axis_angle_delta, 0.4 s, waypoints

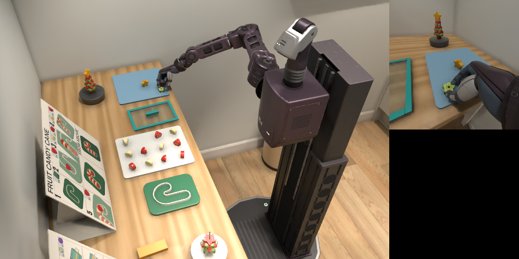R 371 -526 882, 40 44 -81, 74 -67 0, 7, tips 13 26 104, 13 53 105, 6 37 56, -8 34 51, -18 33 46. Base. Camera 619 842 1968, -20 -69 -70, -96 28 0

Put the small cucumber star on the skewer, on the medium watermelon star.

position: 0.1 0.2 2.5; gripper: 0.0; thumb: 0.1 1.2 -0.3; index: 0.2 -1.2 -0.4; middle: 0.0 0.0 -0.2; ring: 0.0 0.0 -0.2; little: 0.0 0.1 -0.2
base: 0.0 0.0 0.0
